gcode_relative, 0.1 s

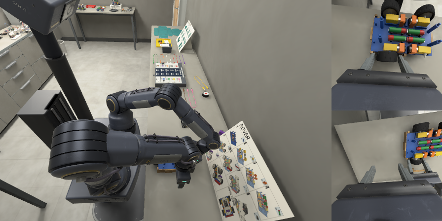R 362 -187 192, 0 0 -100, 2 100 0, 66. L 412 -36 52, -57 0 -82, 0 100 0, 66. Base. Camera 263 -437 853, 7 70 -71, 100 -5 4

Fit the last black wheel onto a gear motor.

T2 G91 G1 X3.9 Y-0.6 Z5.4 A0.0 B0.0 C0.0 S71.1
